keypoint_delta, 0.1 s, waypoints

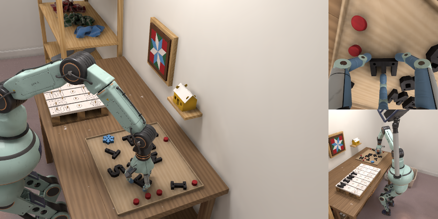R 2 1053 936, 0 100 1, -43 -1 90, 63, tips 0 -40 147, 34 19 146, -34 20 147. Base. Camera 1077, 6 58 81, 100 -9 0

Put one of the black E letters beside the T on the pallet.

R499501500498501504503501496t500500500i500500500m500500500 B500500500
